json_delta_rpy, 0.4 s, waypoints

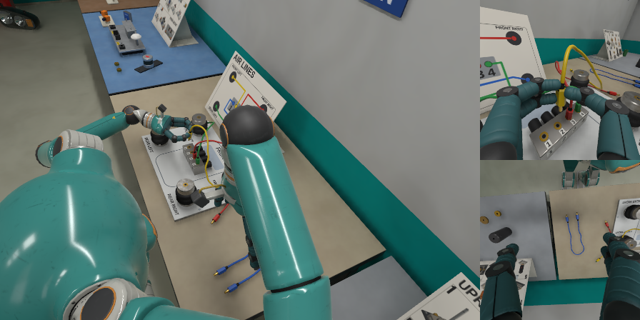R 323 -183 1161, 0 0 -100, 0 100 0, 126, tips 0 -75 146, 12 74 147, -12 74 147. L 406 385 925, 77 -63 -11, -63 -78 2, 6, tips 0 14 129, 12 -7 130, -12 -11 131. Base. Camera 162 -477 1668, 33 63 -70, 91 -41 6

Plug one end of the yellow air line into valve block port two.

{"right": {"position": {"x": 0.2, "y": 0.0, "z": -0.4}}, "left": {"position": {"x": 6.2, "y": -5.2, "z": -44.8}, "rotation": {"roll": -0.2, "pitch": -3.4, "yaw": 5.0}, "grip": 0.00, "thumb": {"thumb_x": 0.0, "thumb_y": -16.7, "thumb_z": -11.2}, "index": {"index_x": 0.0, "index_y": 13.2, "index_z": -8.2}, "middle": {"middle_x": 0.0, "middle_y": 14.8, "middle_z": -8.3}}, "base": {"forward": -0.4, "left": 0.4, "turn_left": 0.0}}
